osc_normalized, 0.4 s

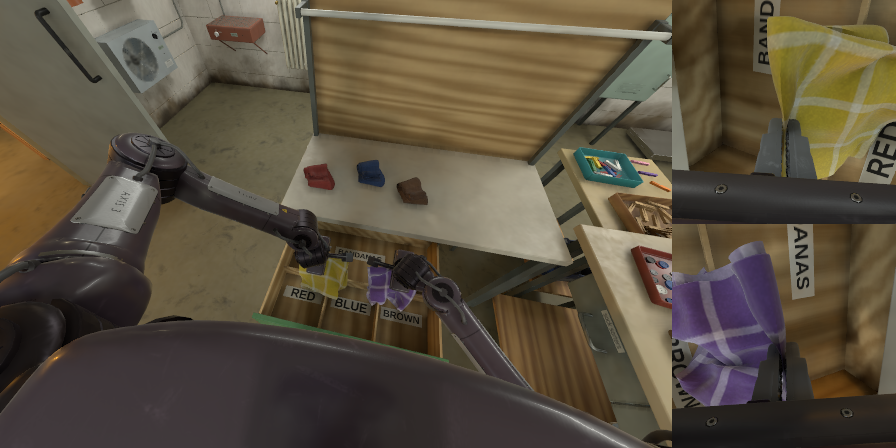R 435 -118 794, 39 0 -92, 92 -1 39, 4. L 437 121 793, 40 -1 -92, -92 1 -40, 4. Base. Head 12 56. Camera 125 14 1478, 54 11 -83, 20 -98 0

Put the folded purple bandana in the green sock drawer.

[0.036, 0.000, -0.024, 0.000, -0.011, 0.000, 0.92, 0.031, 0.000, -0.024, 0.005, -0.005, -0.001, 0.93, 0.000, 0.000, 0.000, 0.000, 0.000]
